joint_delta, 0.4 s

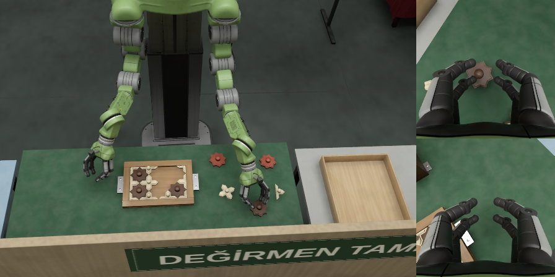R joints 10 -24 83 58 135 98 -98, 586 -355 108, 51 -35 -79, -57 -82 0, 28, tips 18 -22 146, 18 22 146, -18 22 146, -18 -22 146. L joints 5 12 44 55 146 84 -100, 729 293 65, 62 22 -75, 33 -94 0, 35, tips 18 25 147, 18 -25 147, -18 -25 147, -18 25 147. Torso joints 683. Base. Camera 1506 -63 1674, -56 10 -82, 9 99 5

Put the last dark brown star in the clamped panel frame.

R500499501501500500500500t500500500i500500500m500499500r500500500 L522529474476521467503499t500500500i500500500m500500500r500500500 B500500500
